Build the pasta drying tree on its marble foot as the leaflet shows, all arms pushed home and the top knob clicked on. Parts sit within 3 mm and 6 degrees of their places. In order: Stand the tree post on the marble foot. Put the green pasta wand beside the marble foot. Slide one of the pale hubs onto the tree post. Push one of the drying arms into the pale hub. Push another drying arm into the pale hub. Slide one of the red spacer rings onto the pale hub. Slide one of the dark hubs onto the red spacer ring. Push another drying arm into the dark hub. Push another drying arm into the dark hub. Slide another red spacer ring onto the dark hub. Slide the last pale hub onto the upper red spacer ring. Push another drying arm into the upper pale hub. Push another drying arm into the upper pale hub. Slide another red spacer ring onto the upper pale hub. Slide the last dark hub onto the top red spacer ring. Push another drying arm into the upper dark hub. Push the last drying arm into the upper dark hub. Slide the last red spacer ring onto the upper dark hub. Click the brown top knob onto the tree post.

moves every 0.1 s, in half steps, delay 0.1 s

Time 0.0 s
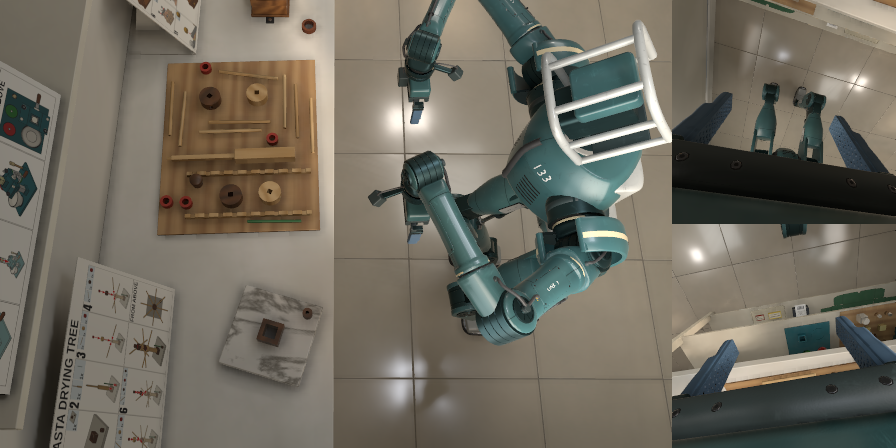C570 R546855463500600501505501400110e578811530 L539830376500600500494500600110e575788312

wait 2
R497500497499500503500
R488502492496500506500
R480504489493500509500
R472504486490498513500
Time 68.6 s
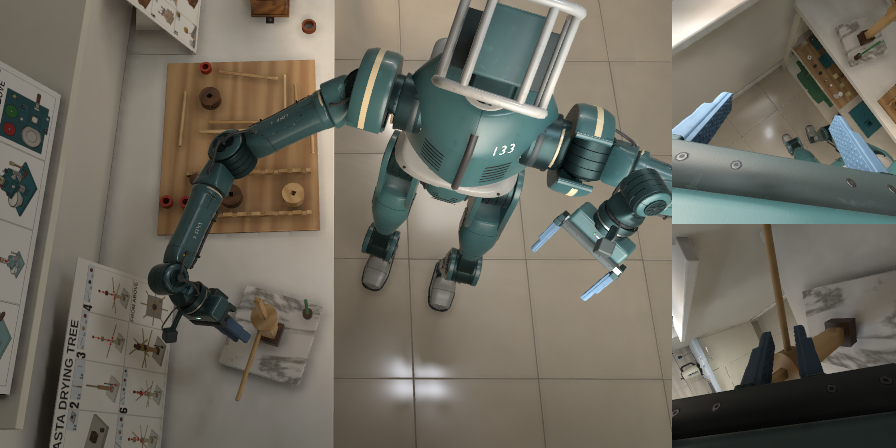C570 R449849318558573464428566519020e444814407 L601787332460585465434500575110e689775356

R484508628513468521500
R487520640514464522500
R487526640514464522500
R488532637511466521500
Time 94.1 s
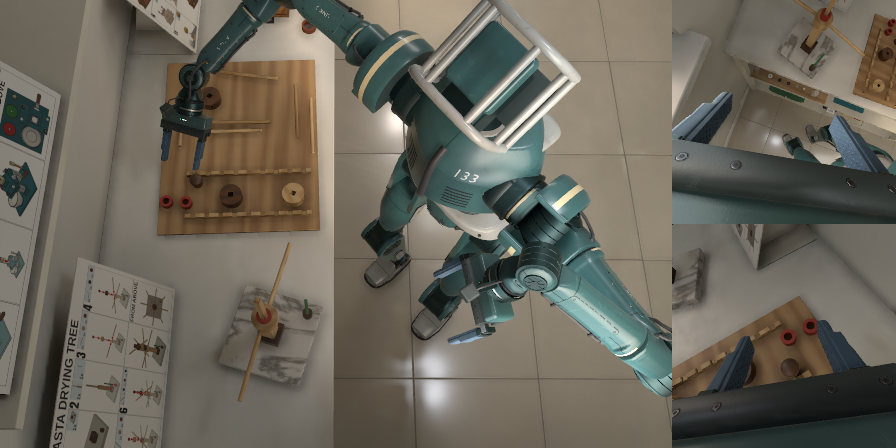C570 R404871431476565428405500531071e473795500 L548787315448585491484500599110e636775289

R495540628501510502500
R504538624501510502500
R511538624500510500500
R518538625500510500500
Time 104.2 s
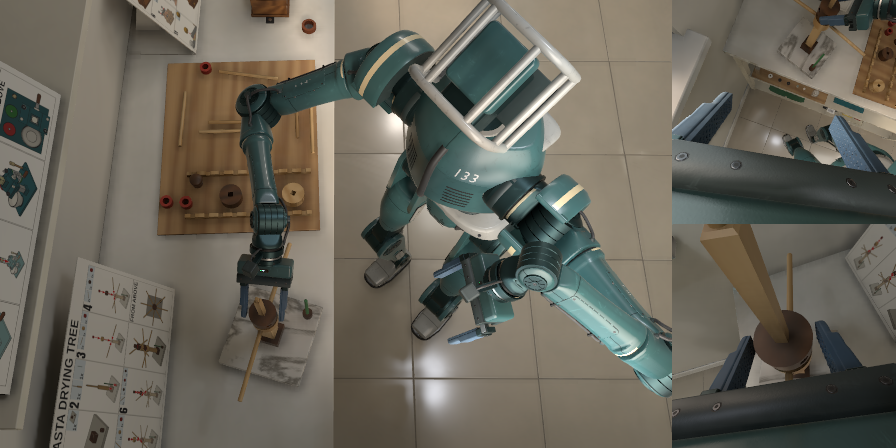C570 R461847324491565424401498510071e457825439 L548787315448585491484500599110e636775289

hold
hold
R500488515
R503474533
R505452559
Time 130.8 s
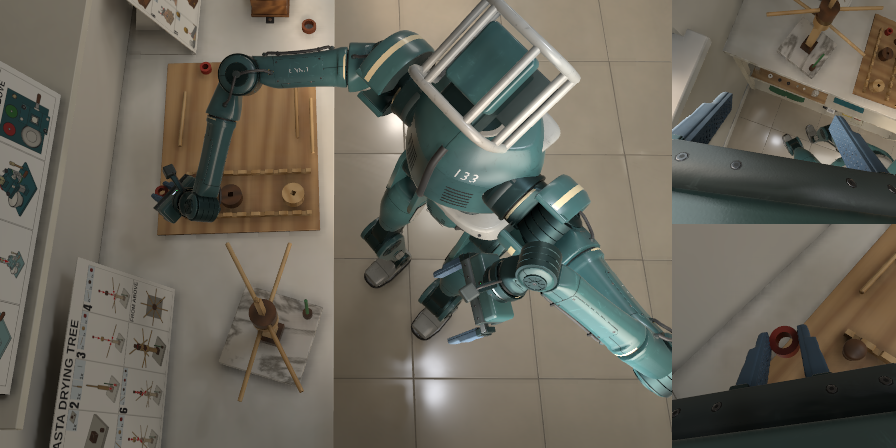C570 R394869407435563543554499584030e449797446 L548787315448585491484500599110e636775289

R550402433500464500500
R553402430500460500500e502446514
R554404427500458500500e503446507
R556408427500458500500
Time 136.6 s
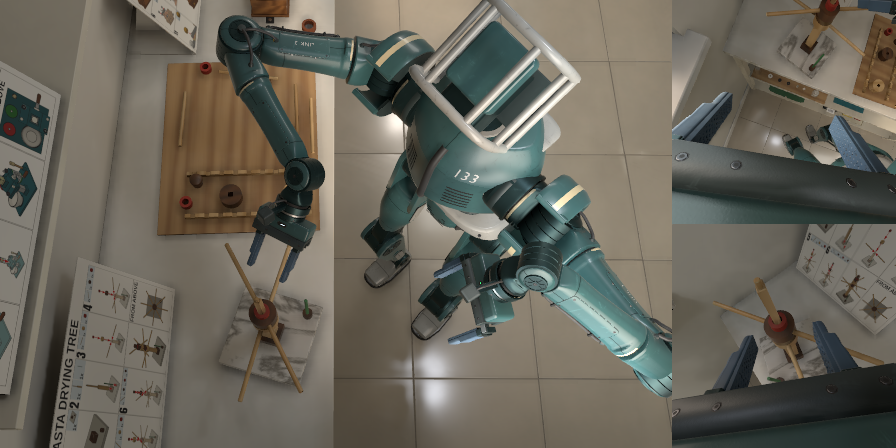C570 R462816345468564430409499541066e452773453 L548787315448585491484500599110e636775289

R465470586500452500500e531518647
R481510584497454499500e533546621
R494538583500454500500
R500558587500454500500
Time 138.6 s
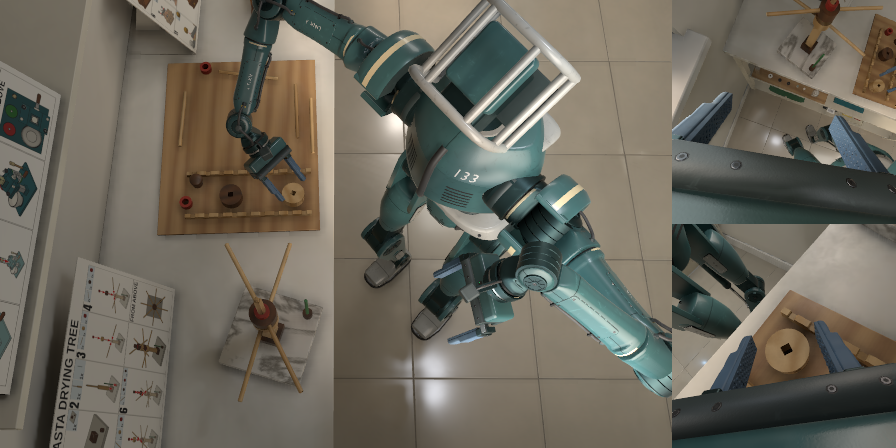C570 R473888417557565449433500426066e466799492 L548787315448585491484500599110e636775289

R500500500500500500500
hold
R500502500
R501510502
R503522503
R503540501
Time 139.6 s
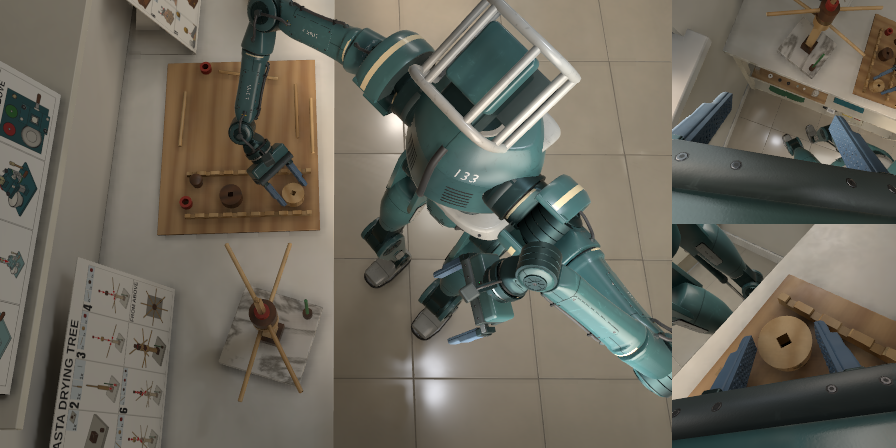C570 R474899418557565449433501425066e463804486 L548787315448585491484500599110e636775289

R500506500
hold
R500500500500500500460
R500500500500500500460
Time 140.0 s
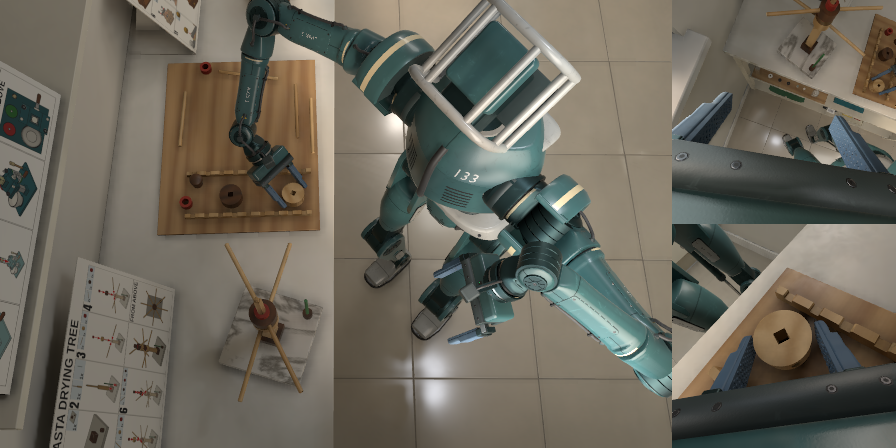C570 R474901418557565449433500425064e463804485 L548787315448585491484500599110e636775289

R500500500500500500460
R500500500500500500490
R500500500500500500490
R500500500500500500490
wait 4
R500482500
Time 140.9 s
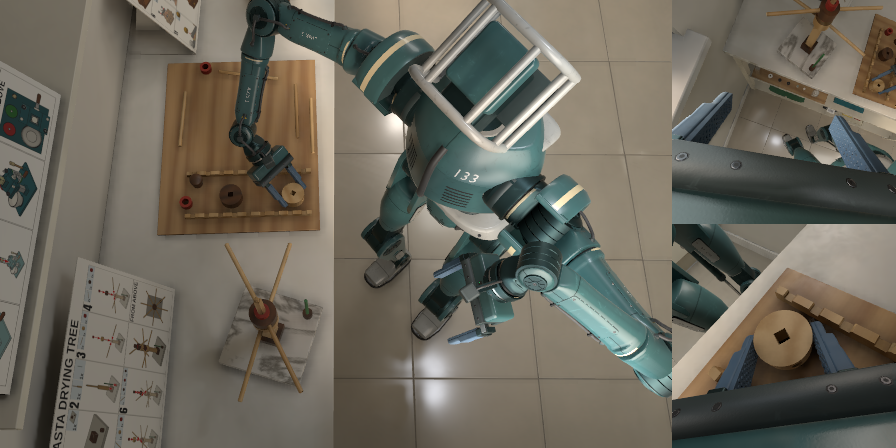C570 R474900418557565449433500425059e463804485 L548787315448585491484500599110e636775289

R500462500
R500428500
R502402495
R498392470500498500500
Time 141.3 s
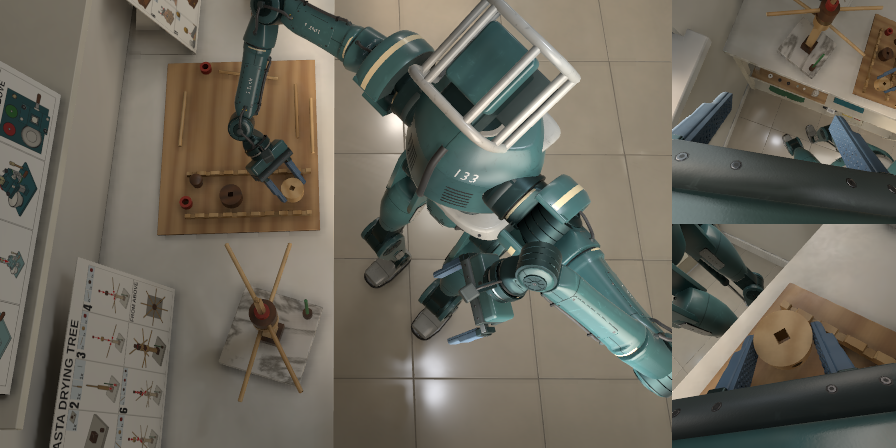C570 R474887417556565449433500426059e467798493 L548787315448585491484500599110e636775289

R496396443499496498500
R493402422499494498500e481486482
R492406414e470484465
R491410412500496500500
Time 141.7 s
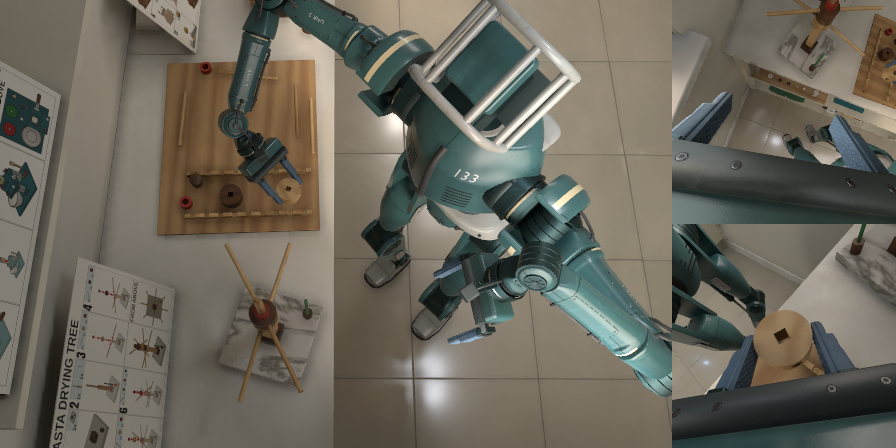C570 R472866402558565451435500424059e465795491 L548787315448585491484500599110e636775289

R493412412500496500500
R491410411500496500500
R490410409499496498500
R492412408497496499500
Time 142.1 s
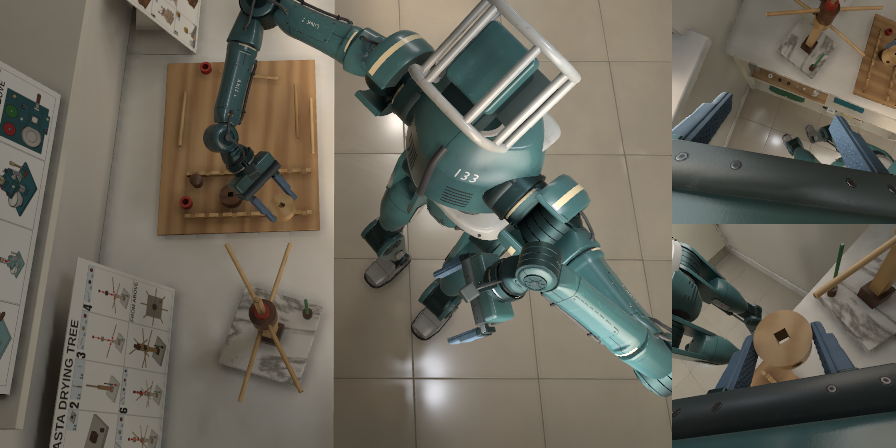C570 R470847383559565453437501422059e458791479 L548787315448585491484500599110e636775289

R492414408498496501500e469464422
R491414406500496500500
R488416405500496500500
R489420402500496500500
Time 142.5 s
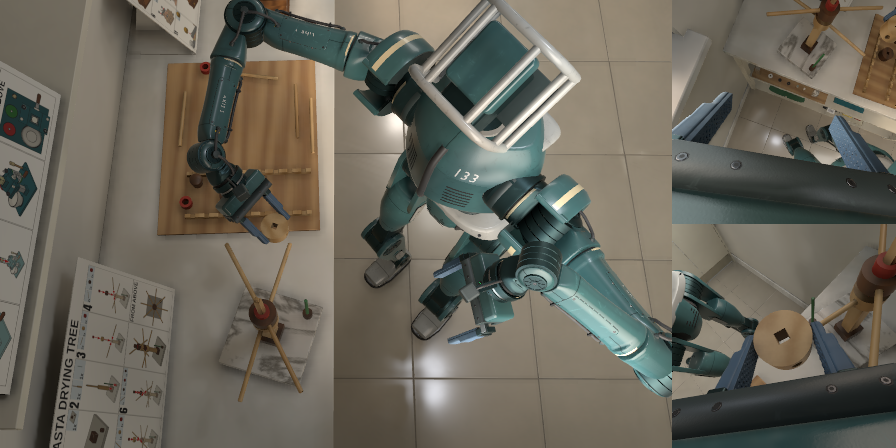C570 R467829363561565454440500420059e452783461 L548787315448585491484500599110e636775289

R489422401498496501500
R490424398498496501500
R489428396e507464387
R487440397500498500500
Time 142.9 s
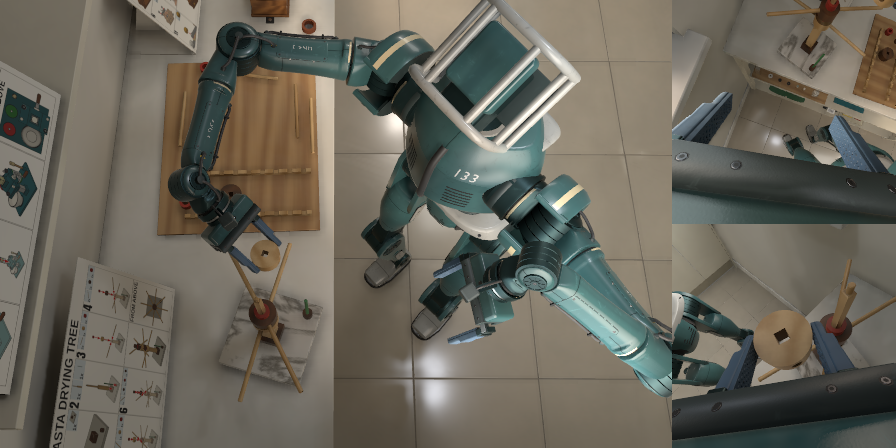C570 R465814342562565456442500418059e451777439 L548787315448585491484500599110e636775289

R487454401500496500500
R491474421
R494492448498500501500
R494502476
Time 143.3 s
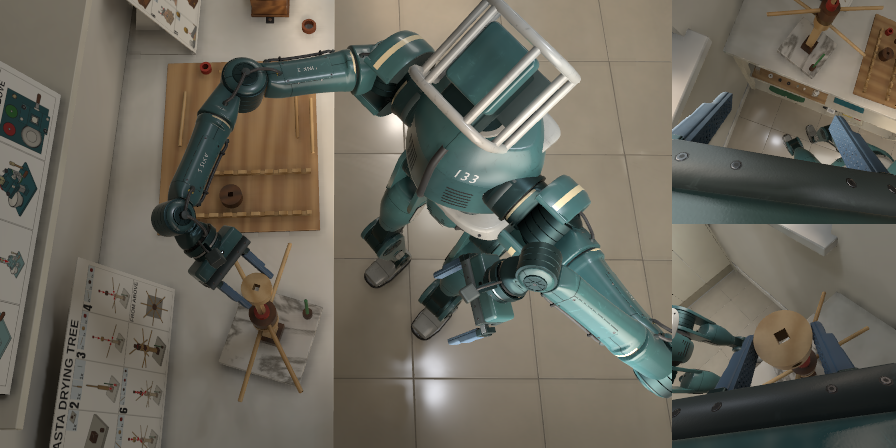C570 R463807326563565458444500417059e455775422 L548787315448585491484500599110e636775289

hold
hold
hold
R500508500
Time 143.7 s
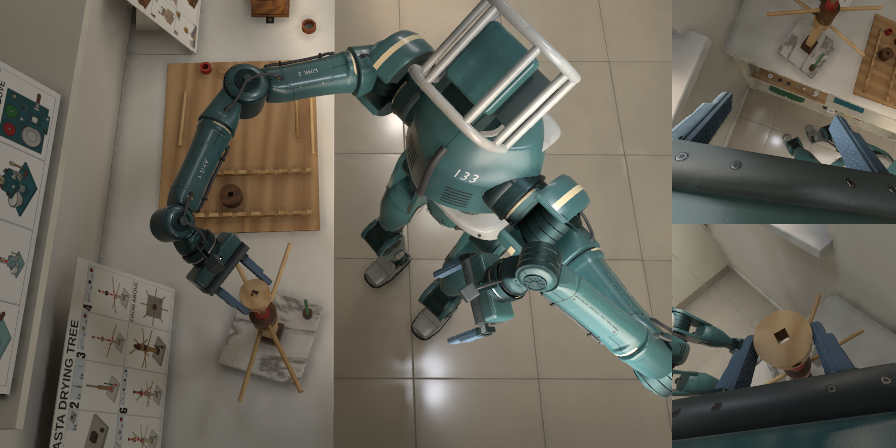C570 R462807325562565457443500418059e455775418 L548787315448585491484500599110e636775289

R498516501500498500500
R499522503
R499524503
R500526500
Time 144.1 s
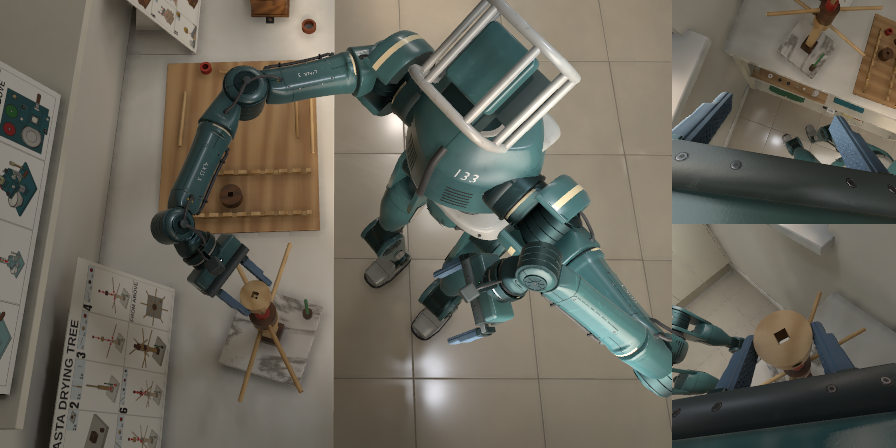C570 R462811325563565458444500417059e455777418 L548787315448585491484500599110e636775289

R500526500
R500522500
R500516500
R500510500
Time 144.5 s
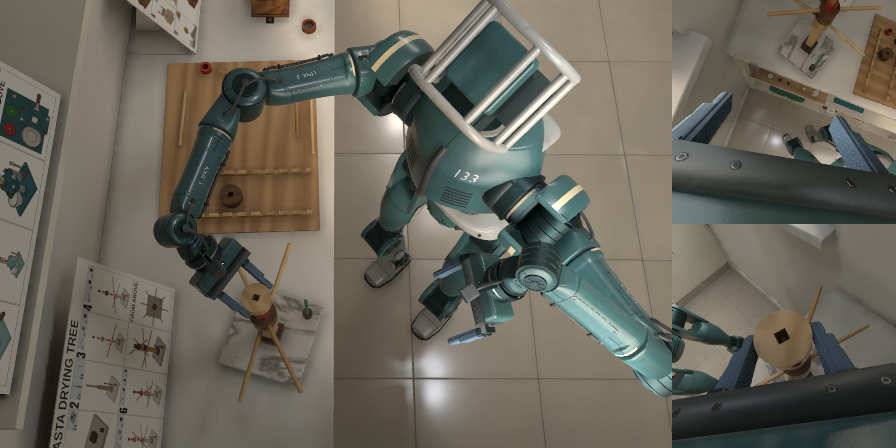C570 R462816325563565457444500417059e455779419 L548787315448585491484500599110e636775289

hold
hold
hold
R500510500
R500526500
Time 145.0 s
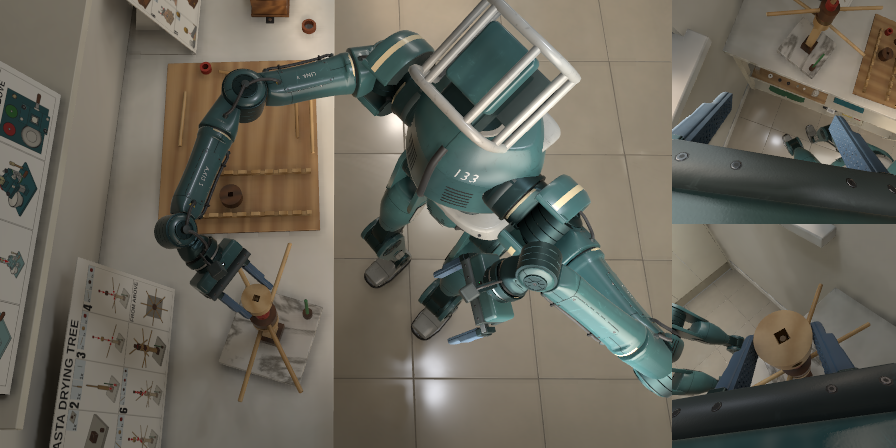C570 R462817325563565458444500417059e454780419 L548787315448585491484500599110e636775289

R500550500
R500566500e496528502
R500570500e497530499
R500562500e498526496
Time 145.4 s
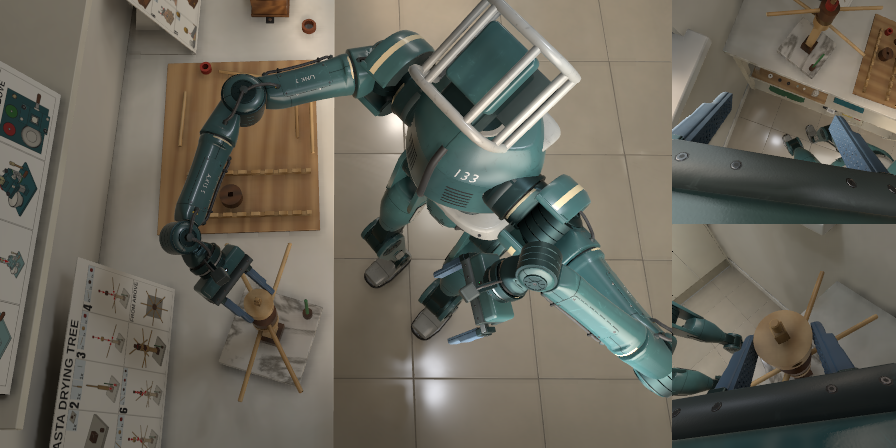C570 R462828325563565458444500417059e454784419 L548787315448585491484500599110e636775289

R500546500
R500530500
R500512500
R500504500500500500510
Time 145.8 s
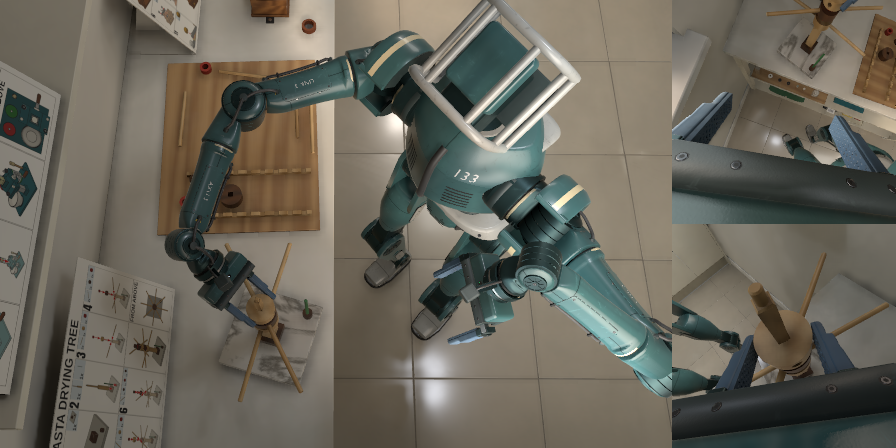C570 R462836325563565458444500417059e454789418 L548787315448585491484500599110e636775289

R500504500500500500509
hold
hold
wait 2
R488488507
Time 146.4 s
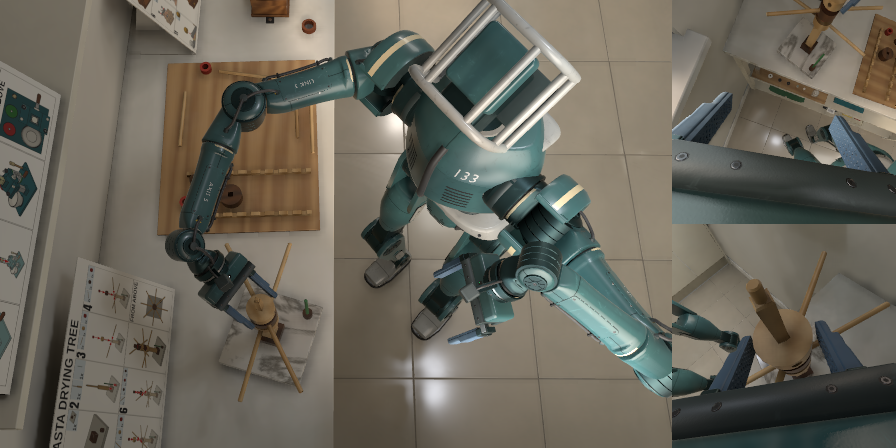C570 R462837325563565458445500417068e454789418 L548787315448585491484500599110e636775289

R474474515
R456454529
R442444542500502500460
R435454558502510504460
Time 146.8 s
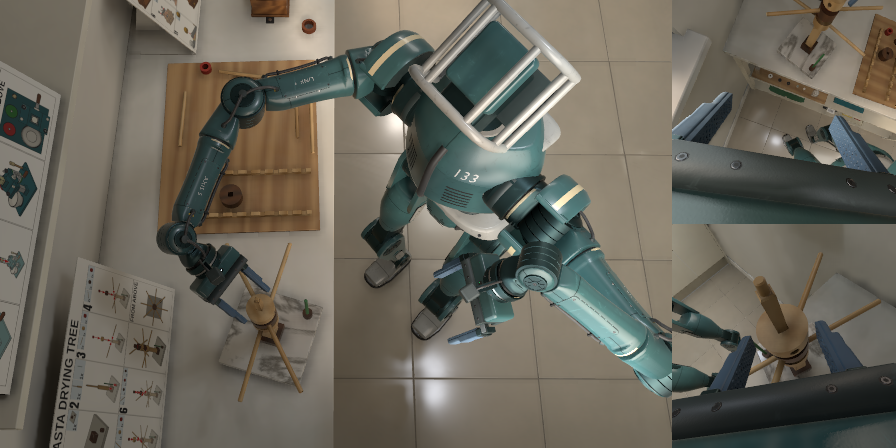C570 R457832328563565458444500417068e453787420 L548787315448585491484500599110e636775289

R443482572505520507460
R451514590508536508500e483476620
R455536604511546511500
R458546613513552510500
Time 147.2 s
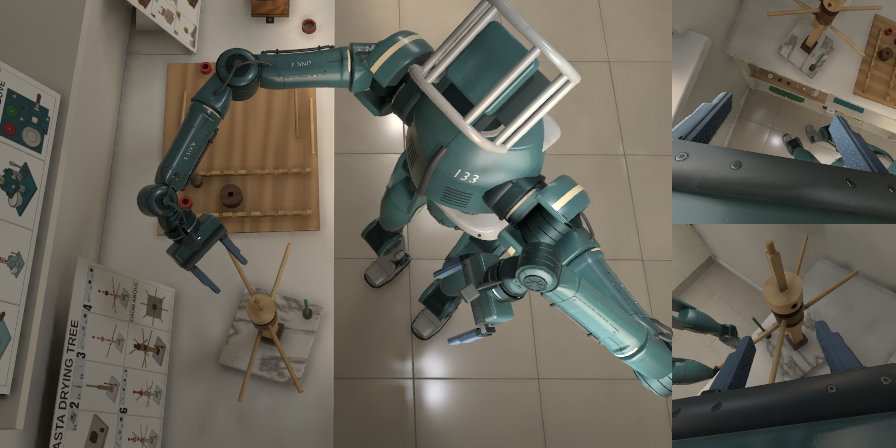C570 R444828346550570449429500429066e450781445 L548787315448585491484500599110e636775289

R462548616515552509461
R465550619516554508500
R468548620516554508500
R470548619518554506500
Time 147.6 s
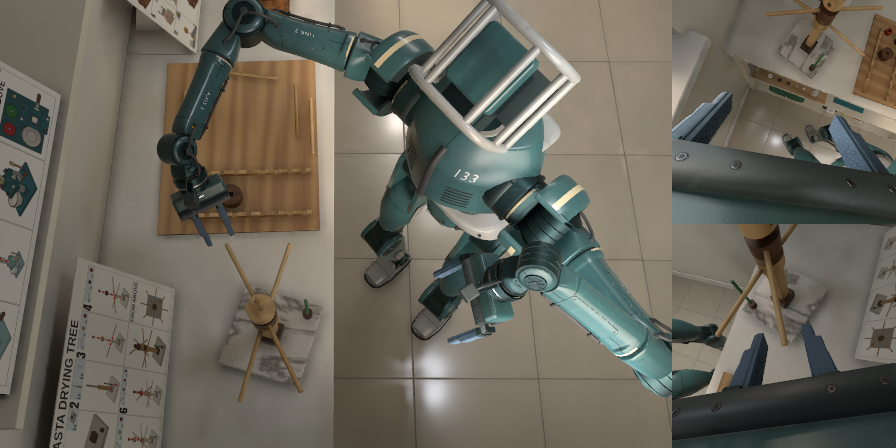C570 R436838371524578442408499462030e456782473 L548787315448585491484500599110e636775289

R473550622519554503500
R477548620518552501500
R481550625517554499500
R485548624519554499500
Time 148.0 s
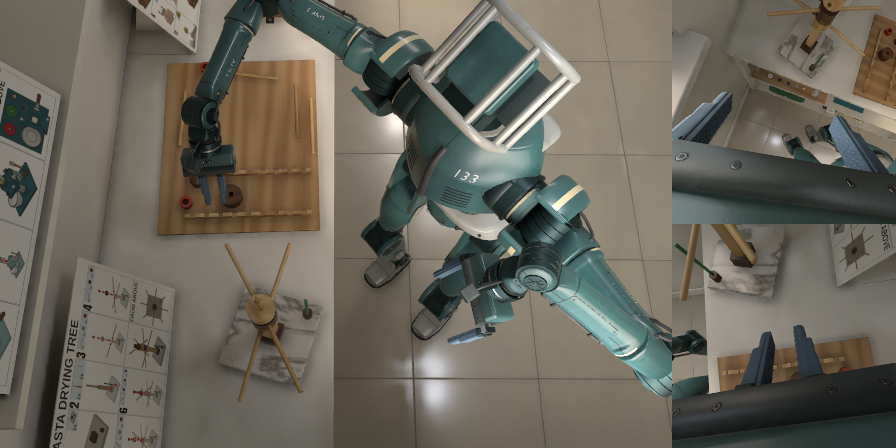C570 R431848396500585447400499500023e467789493 L548787315448585491484500599110e636775289

R485550625520554496500
R488548626519554494500
R493548629517554495500
R498548629517554493500
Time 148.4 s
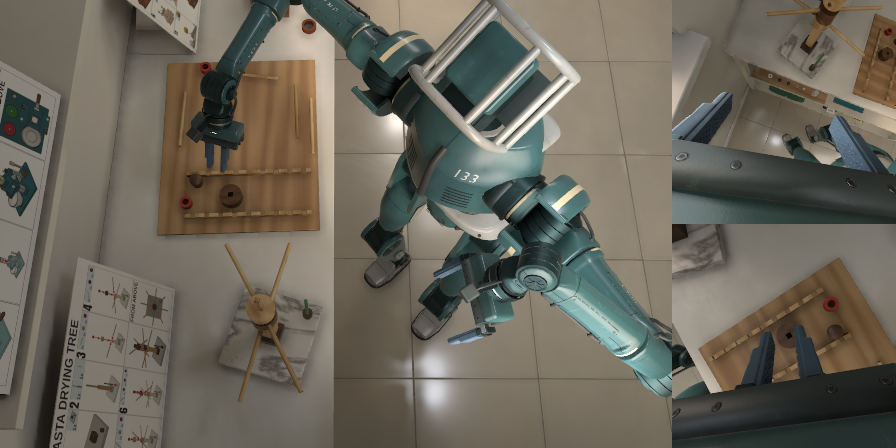C570 R429858423484591462408500538023e482799507 L548787315448585491484500599110e636775289

R501548627518554490500
R503550627516554487500
R507548625514554488500e558520525
R510548628512554486500e559520523
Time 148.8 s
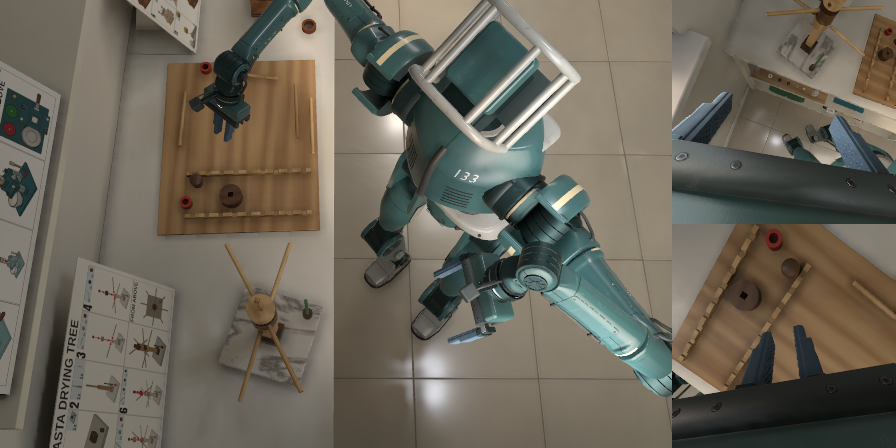C570 R430868450479596480429499571023e496803514 L548787315448585491484500599110e636775289

R517546627511554485500e556514520
R520546624511552485500e547510515
R521546623508554484500e542506513
R527546621506554482500e537502511
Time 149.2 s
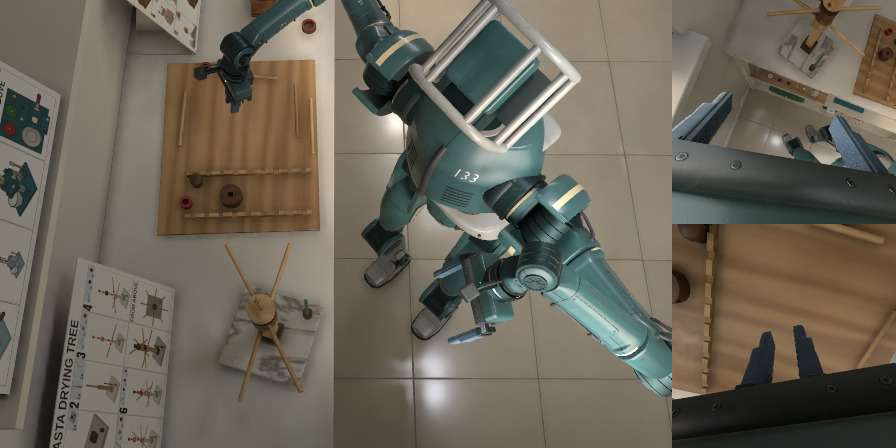C570 R434878477484599495462499593023e507806517 L548787315448585491484500599110e636775289

R531544619504552483500e534506508
R530542613504550483500e526508504
R530538602503546486500e520510502
R524530579502534488500
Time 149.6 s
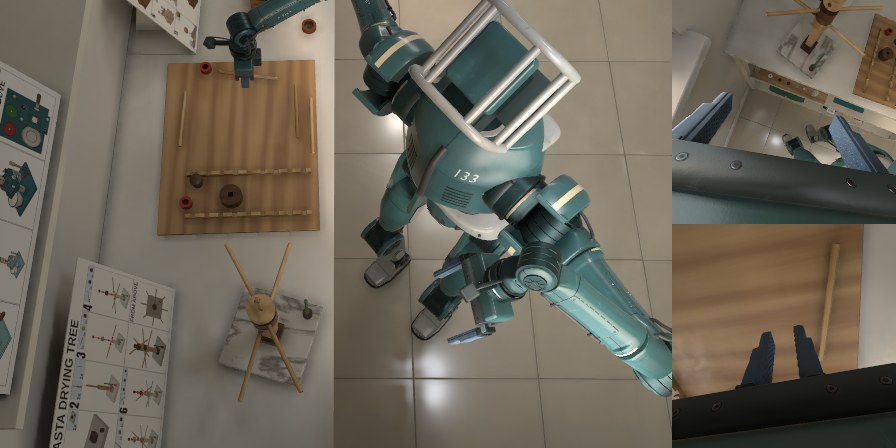C570 R441887501496600501499499600023e513807518 L548787315448585491484500599110e636775289

R516520548500520494500
R507508523501510497500
hold
hold
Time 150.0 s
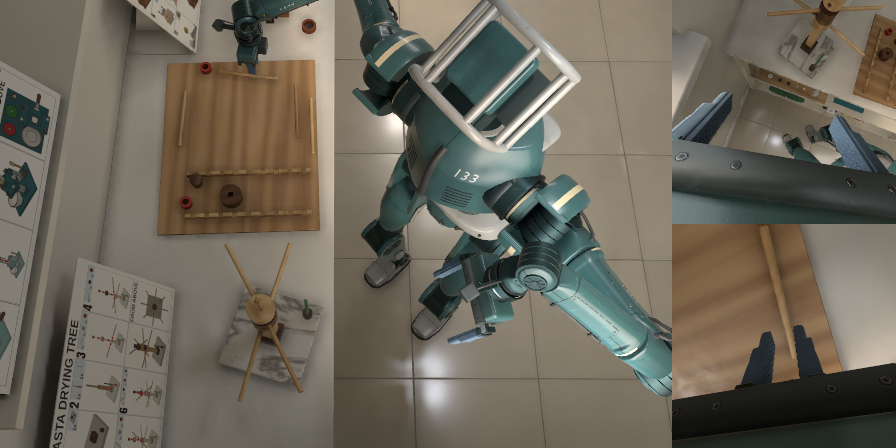C570 R444890510500600502513498599023e514808519 L548787315448585491484500599110e636775289

hold
R496510502
R496524502
R496540502
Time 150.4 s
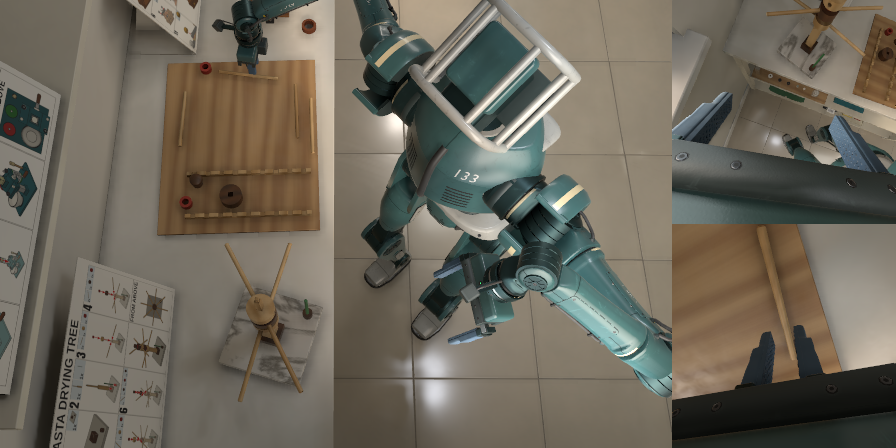C570 R444892511500600502513498599023e512808518 L548787315448585491484500599110e636775289

R498550501e482516493
R498544501e486518493
R500530500e491514495
R500514500
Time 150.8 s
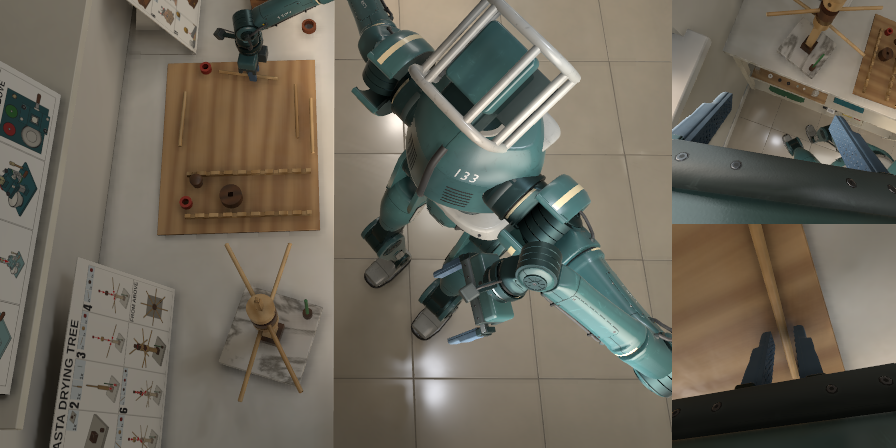C570 R444900511500600502513498599023e510810517 L548787315448585491484500599110e636775289

R500504500
hold
R500500500500500500477
hold
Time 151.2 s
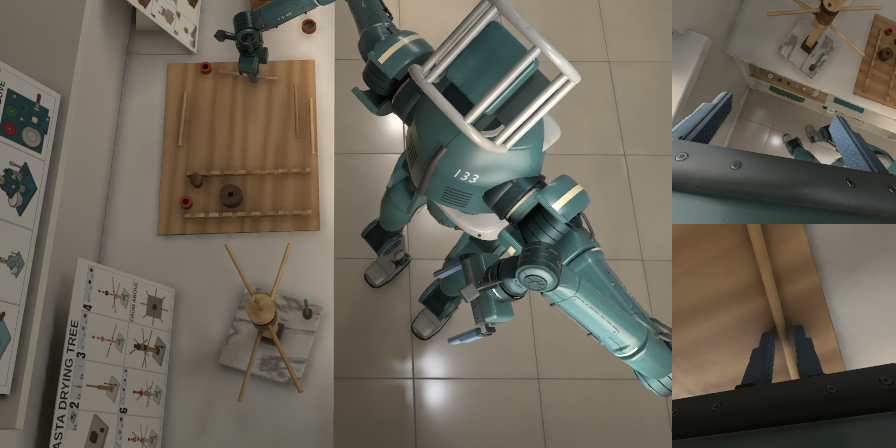C570 R444902511500600502513498599017e509811517 L548787315448585491484500599110e636775289

hold
hold
hold
hold
R500482500
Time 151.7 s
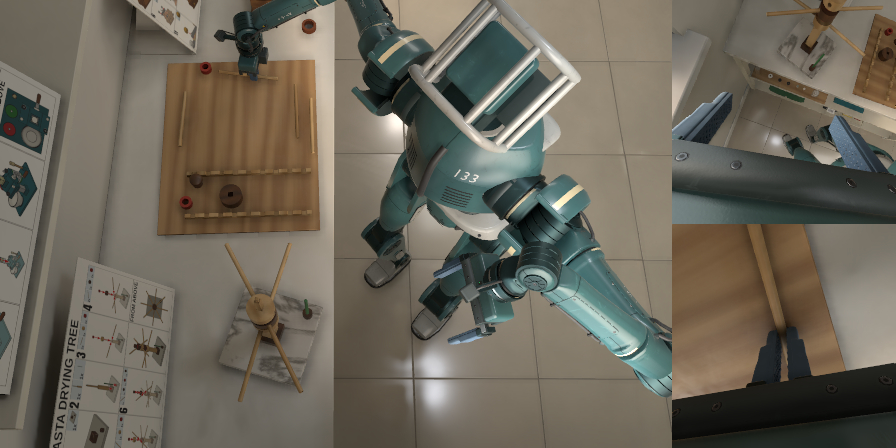C570 R444902511500600502513498599008e509811517 L548787315448585491484500599110e636775289

R500460500
R502426499e524480510
R502402490499500498500e526476511
R500398459497500499500e518478507
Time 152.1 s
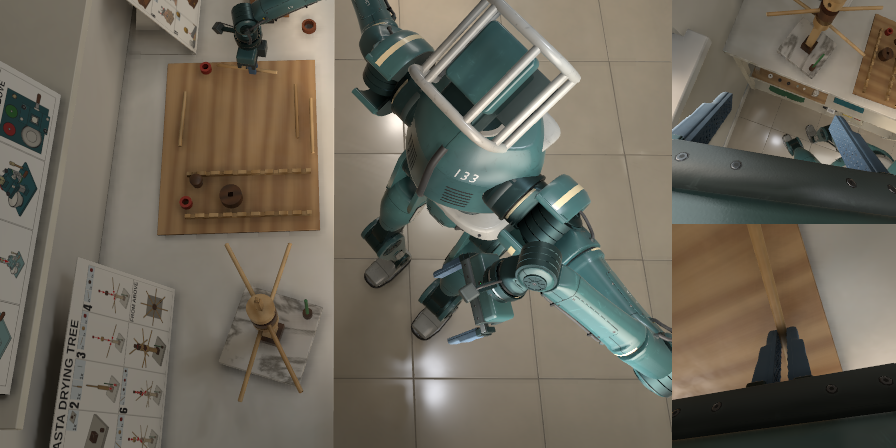C570 R444888510500600502513498599008e514807519 L548787315448585491484500599110e636775289

R498408423496500500500e506484504
R496416398494502500500e489488500
R496424387491502499500e477494497
R496430382491502499500e465496493
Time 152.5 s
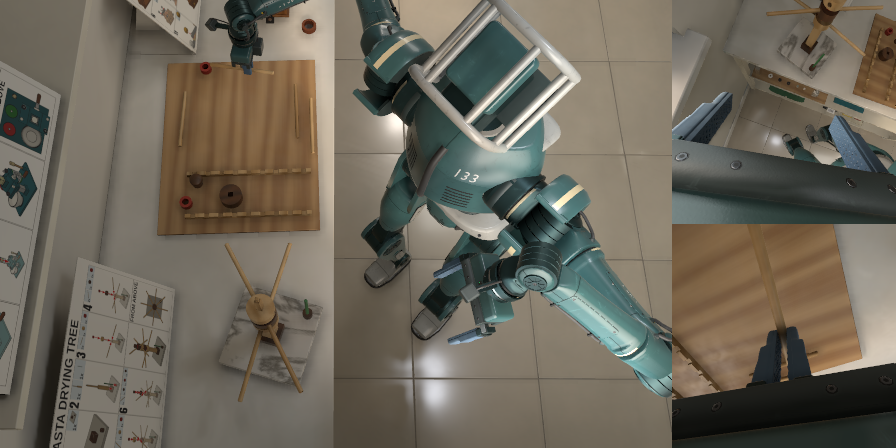C570 R443870491499600498514502599008e513805519 L548787315448585491484500599110e636775289

R495434380491502499500e455494491
R495438380491502499500e447494488
R496440378492502501500e435490480
R496442376492502501500e429486476
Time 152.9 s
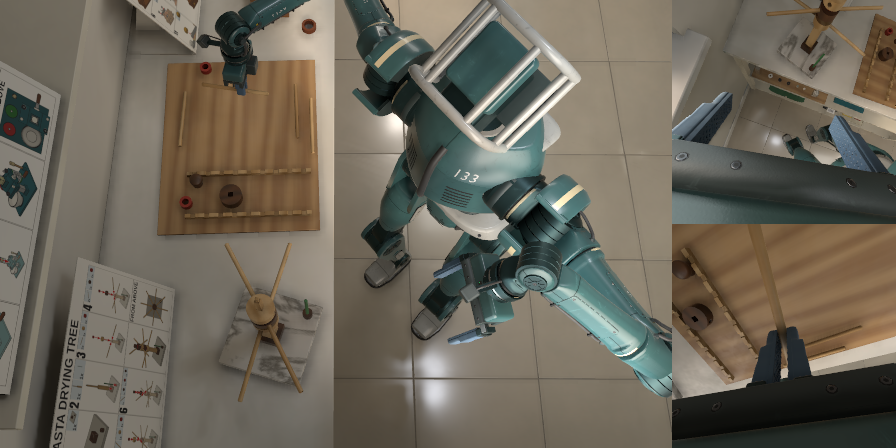C570 R441856466498600492516508598008e502803516 L548787315448585491484500599110e636775289

R495446374492504501500e422478470
R496450376492504501500e419474462
R496454372492502501500e415470453
R494458372492502501500
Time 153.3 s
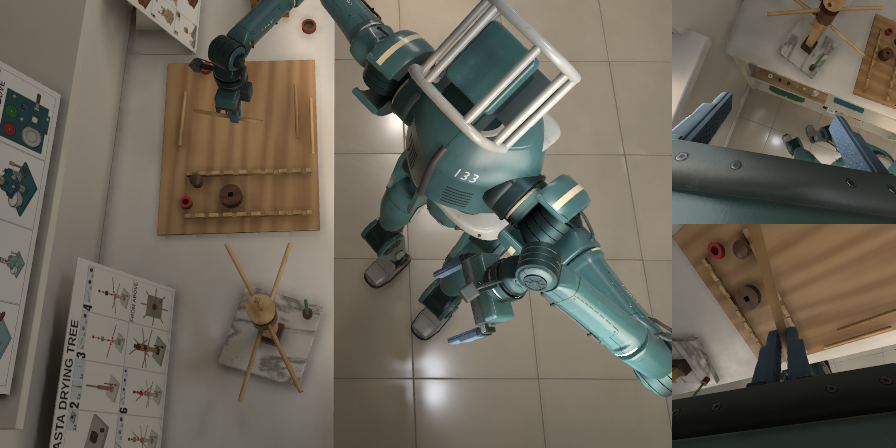C570 R440846439496599487518514597008e484798508 L548787315448585491484500599110e636775289

R494460372492504501500
R495462370490504502500
R494466368490504502500
R494470366490504502500
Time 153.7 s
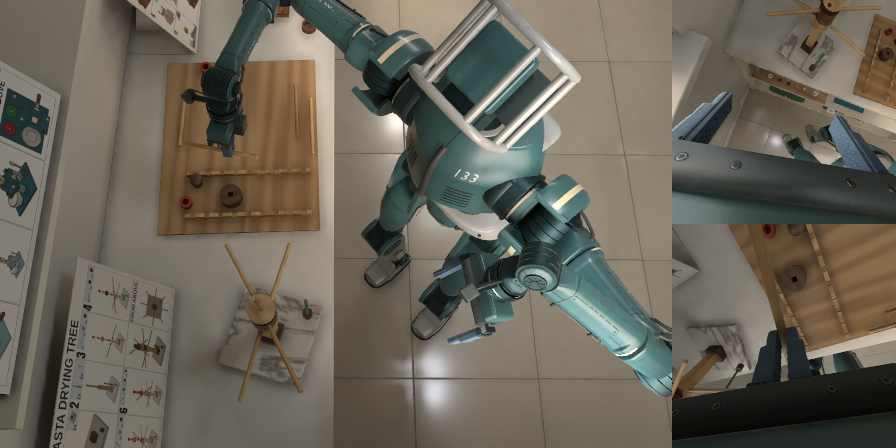C570 R438838411494598481520520596008e467788493 L548787315448585491484500599110e636775289

R494474366490502502500
R493480364490502502500
R493484364490504502500
R493488364490504502500e465470387
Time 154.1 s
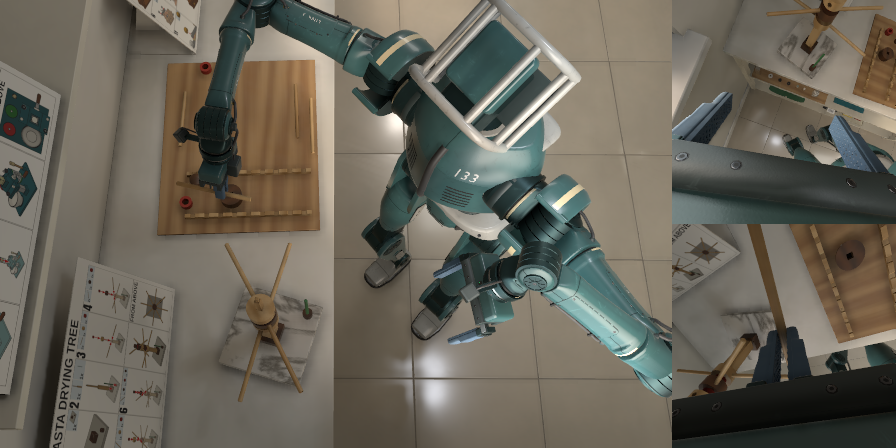C570 R437834383493597475522526594008e455781471 L548787315448585491484500599110e636775289

R491492365491504504500
R491496365491504504500
R492502367491504504500
R491508369491504504500
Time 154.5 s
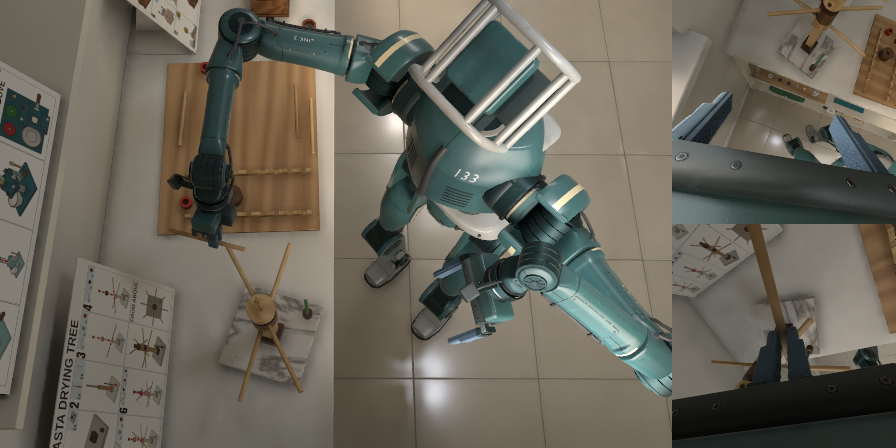C570 R435833354490595470524532592008e451777446 L548787315448585491484500599110e636775289

R490512378491504504500
R492512408493502503500
R493508442
R494504474496500502500
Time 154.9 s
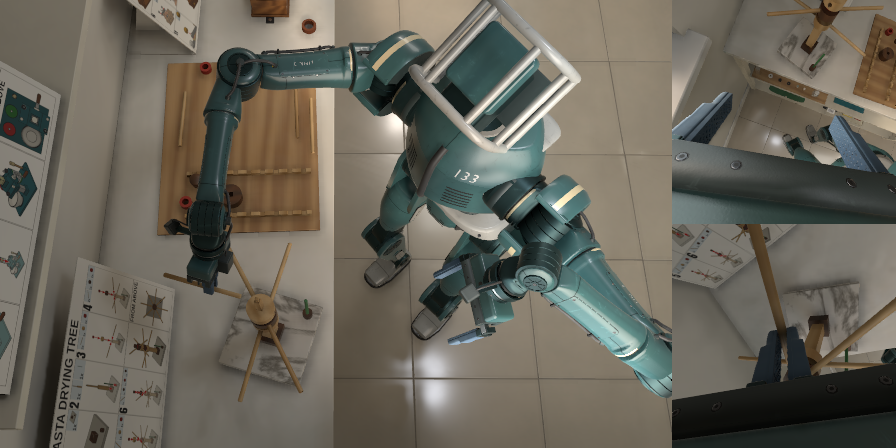C570 R434835334488593466525536590008e452779428 L548787315448585491484500599110e636775289

hold
hold
hold
R506500500
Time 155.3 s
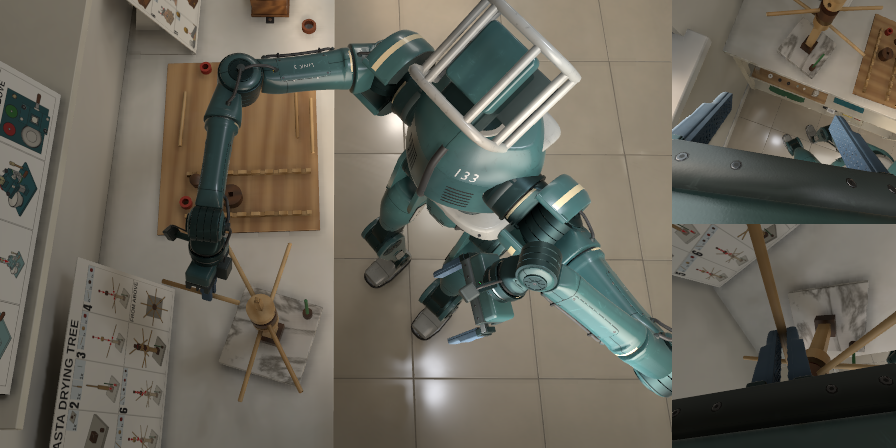C570 R434835333488593465525537589008e452779427 L548787315448585491484500599110e636775289

R516500496501500502500
R522500495
R526500494
R522498495
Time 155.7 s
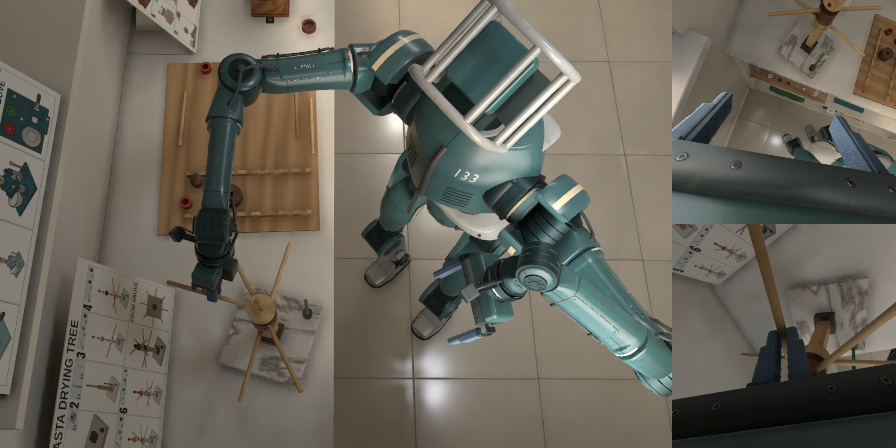C570 R438835332487593465525537589008e452779426 L548787315448585491484500599110e636775289

R517500495
R512500497
hold
R500500500
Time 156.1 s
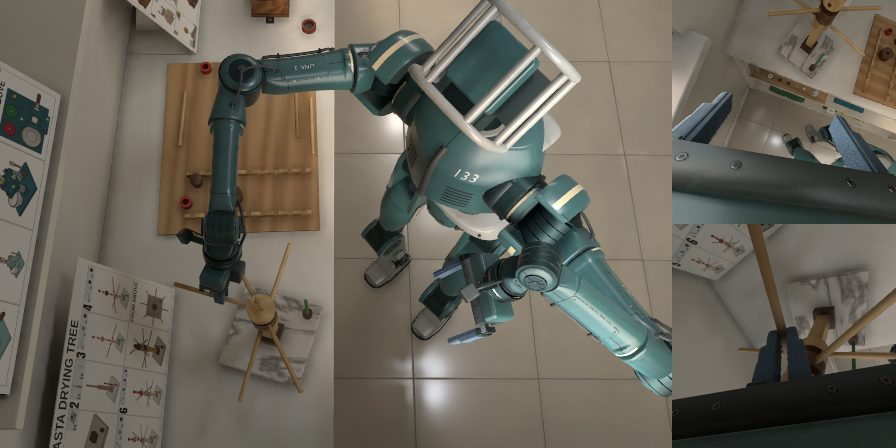C570 R440835332487593465525537589008e453778426 L548787315448585491484500599110e636775289

hold
hold
R507500497
R514500496e503490492
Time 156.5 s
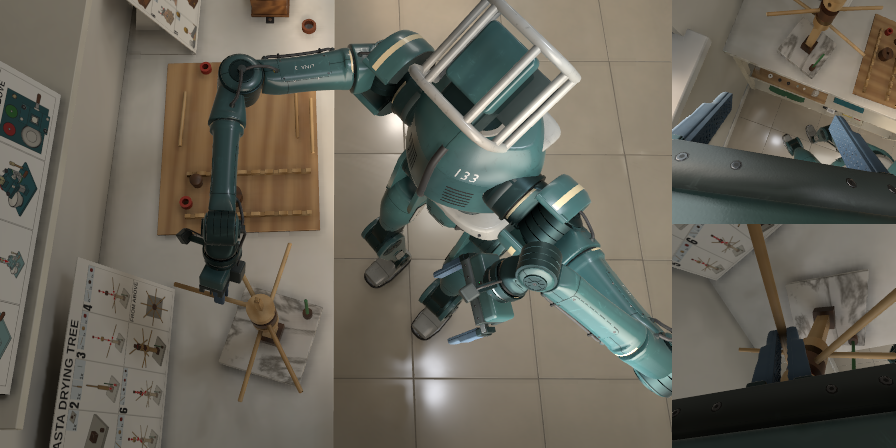C570 R440835331487593465525537589008e453778426 L548787315448585491484500599110e636775289

R516500496
R514500496
R510500498
hold
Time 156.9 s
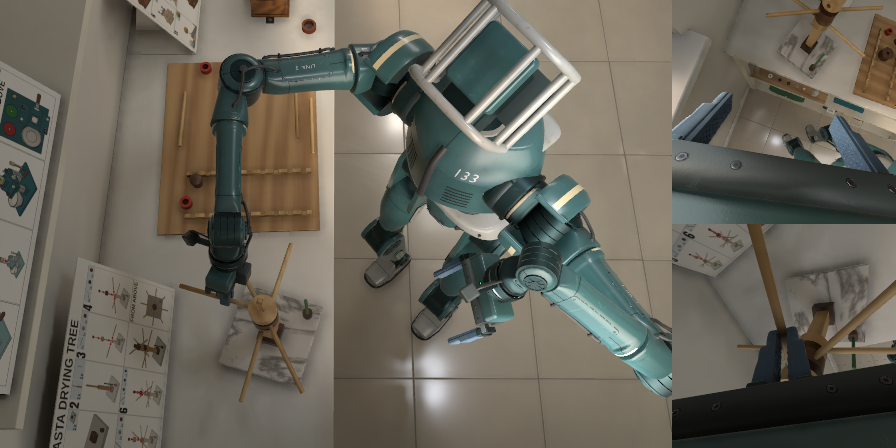C570 R443835331487593465525537589008e453777425 L548787315448585491484500599110e636775289

hold
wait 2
R500500500500500500515
hold
hold
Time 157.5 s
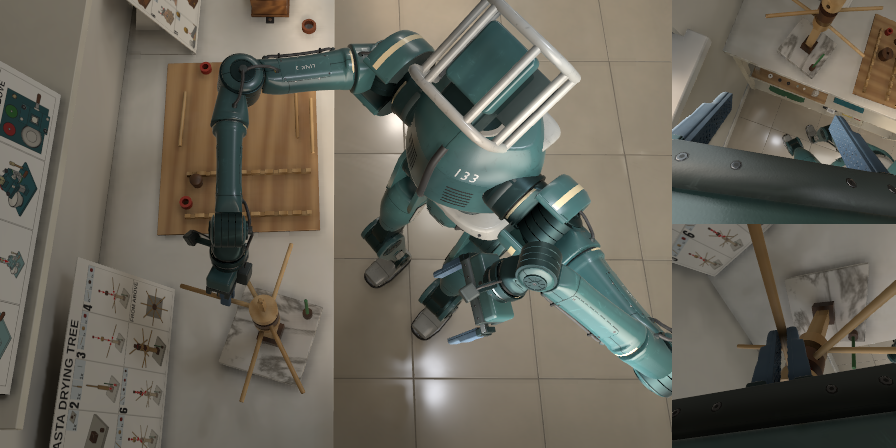C570 R443835331487593465525537589017e453777425 L548787315448585491484500599110e636775289

hold
R500496500
R502482506
R504464516
